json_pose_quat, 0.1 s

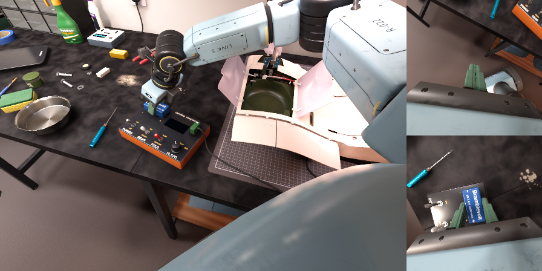R 546 -166 910, 36 18 -92, 45 -89 0, 35. L 390 190 1000, 39 -18 -90, -57 -82 -9, 0. Camera 82 -40 1324, 54 -34 -77, -53 -85 0
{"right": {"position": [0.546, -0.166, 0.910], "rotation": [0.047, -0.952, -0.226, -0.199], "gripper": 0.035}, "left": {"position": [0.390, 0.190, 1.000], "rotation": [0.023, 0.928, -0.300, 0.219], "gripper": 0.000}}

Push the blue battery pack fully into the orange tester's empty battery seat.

{"right": {"position": [0.544, -0.167, 0.882], "rotation": [0.043, -0.955, -0.231, -0.181], "gripper": 0.001}, "left": {"position": [0.393, 0.189, 0.999], "rotation": [0.024, 0.928, -0.300, 0.217], "gripper": 0.005}}
